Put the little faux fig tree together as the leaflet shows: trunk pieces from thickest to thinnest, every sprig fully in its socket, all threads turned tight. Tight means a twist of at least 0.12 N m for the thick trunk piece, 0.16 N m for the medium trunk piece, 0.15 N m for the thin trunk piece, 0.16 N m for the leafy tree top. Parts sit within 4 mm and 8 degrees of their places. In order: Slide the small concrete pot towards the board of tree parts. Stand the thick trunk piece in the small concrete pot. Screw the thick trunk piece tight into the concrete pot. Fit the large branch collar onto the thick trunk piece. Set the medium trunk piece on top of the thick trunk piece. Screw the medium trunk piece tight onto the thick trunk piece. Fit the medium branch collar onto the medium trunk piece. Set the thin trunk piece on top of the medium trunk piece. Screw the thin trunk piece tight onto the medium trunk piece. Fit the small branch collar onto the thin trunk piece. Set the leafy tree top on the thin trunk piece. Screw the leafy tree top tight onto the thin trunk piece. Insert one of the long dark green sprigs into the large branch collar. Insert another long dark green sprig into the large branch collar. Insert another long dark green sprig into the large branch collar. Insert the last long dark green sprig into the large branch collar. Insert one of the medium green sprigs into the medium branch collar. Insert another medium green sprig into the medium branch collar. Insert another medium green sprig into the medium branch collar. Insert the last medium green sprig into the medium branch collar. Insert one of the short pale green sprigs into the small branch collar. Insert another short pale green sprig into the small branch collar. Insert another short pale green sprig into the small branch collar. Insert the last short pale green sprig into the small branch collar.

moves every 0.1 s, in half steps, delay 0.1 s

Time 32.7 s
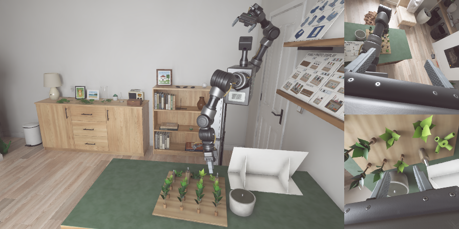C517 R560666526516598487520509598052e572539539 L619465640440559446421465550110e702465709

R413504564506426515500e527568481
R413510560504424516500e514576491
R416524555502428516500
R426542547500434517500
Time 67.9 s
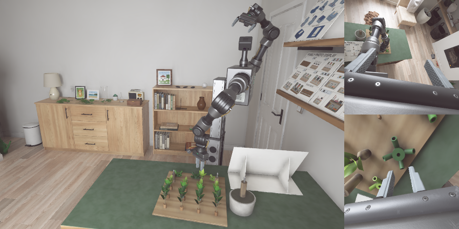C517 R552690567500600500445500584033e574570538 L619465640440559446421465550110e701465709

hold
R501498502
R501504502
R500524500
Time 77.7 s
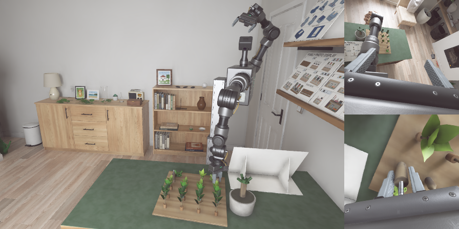C517 R575695538500600500414500449025e580563534 L619465640440559446421465550110e701465708

hold
hold
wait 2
R500478500
R500454500500498500500
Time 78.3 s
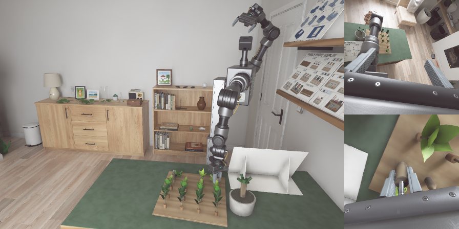C517 R575695538500600500414500449024e580563534 L619465640440559446421465550110e701465708

R501430497502490499500
R505416492504478499500
R516402475507456497500
R523396457512438498500
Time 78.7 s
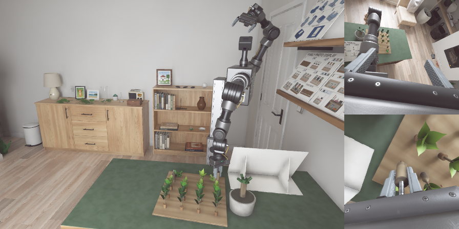C517 R575683537500600501418501442024e586551531 L619465640440559446421465550110e701465708

R531398441513428500500
R537404428511424500500e581418493
R541412421507424502500
R545418415503426501500
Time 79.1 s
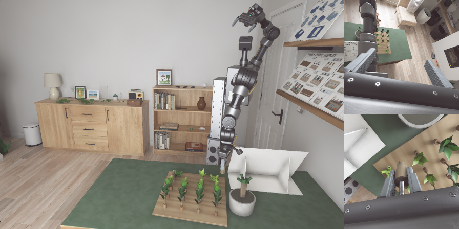C517 R581662526499600508455507411024e601532528 L619465640440559446421465550110e701465708

R552422410499428498500
R553430408494430496500
R554446411493434492500
R552462417490438491500
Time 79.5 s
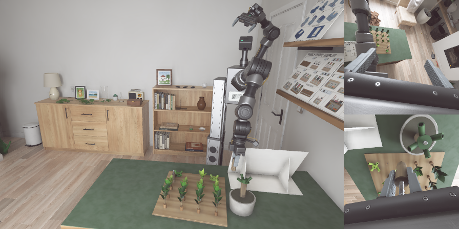C517 R591646507495600506505507400024e615521529 L619465640440559446421465550110e701465708

R538496441493454492500
R523520466495470493500
R508524486497486497500
Re505512496
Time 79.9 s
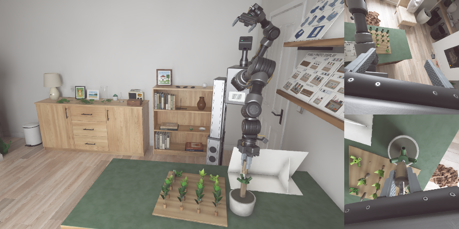C517 R600643495500600501539501408024e618522529 L619465640440559446421465550110e701465708

hold
R501496502500500500500
hold
hold
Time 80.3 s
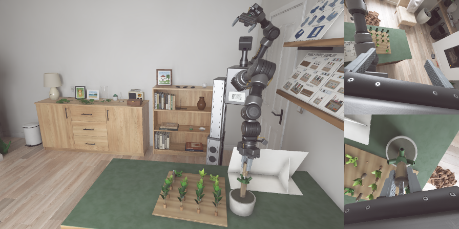C517 R600645494500600500541500409024e619523528 L619465640440559446421465550110e701465709

R501504502
R503510501
R501512504
R501512502
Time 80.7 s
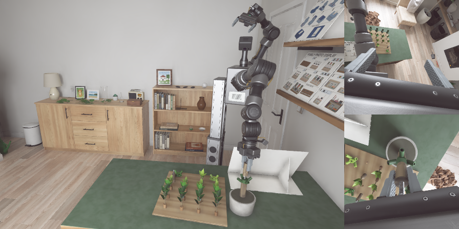C517 R600646494500600500541500409024e619524528 L619465640440559446421465550110e701465709

R501510502
R500506500
R500504500
R500506500
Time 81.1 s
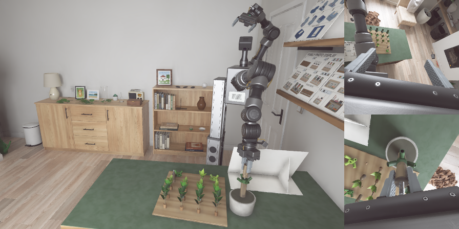C517 R600648494500600500541500409024e618526528 L619465640440559446421465550110e701465709

R501506502
R501506502
hold
hold
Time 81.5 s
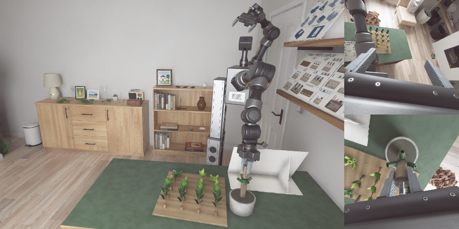C517 R600649494500600500541500409025e618526527 L619465640440559446421465550110e701465709

hold
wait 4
R503500501500550500500
R503500501500600500500
R501502502500624500500
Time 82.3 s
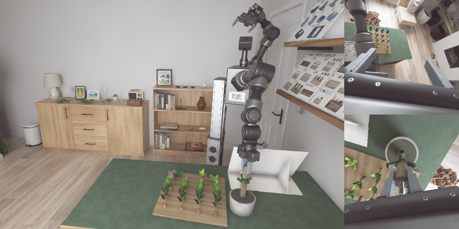C517 R600649494500600500530500405024e617526527 L619465640440559446421465550110e701465709

R501502502500626500500
R503502501500626500500e463500505
R503502501500628500500
R503502501502626499500
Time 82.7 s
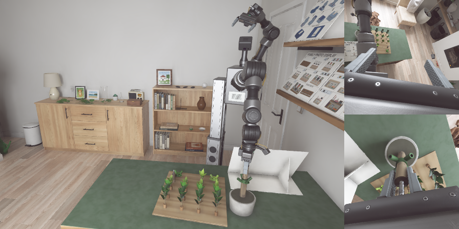C517 R600650494500600500445500416024e608525529 L619465641440559446421465550110e701465708

R503502501502628499500
R501502502500626500500
R501502502500626500500
R503502501502628499500e468510506
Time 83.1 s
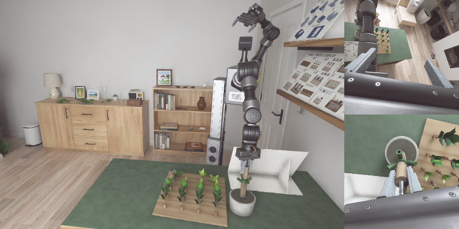C517 R600650494500600500400500490024e599526530 L619465640440559446421465550110e701466709

R503502501502628499500
R503502501500626500500
R503502501500628500500
R501502502502628499500
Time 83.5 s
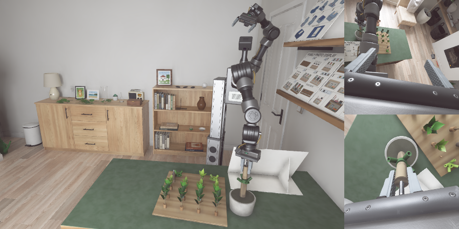C517 R600650494500600500431500572024e593528531 L619465640440559446421465550110e701465708

R501502502502626499500
R501502502500624500500
R503502501500624500500
R503502501499626498500
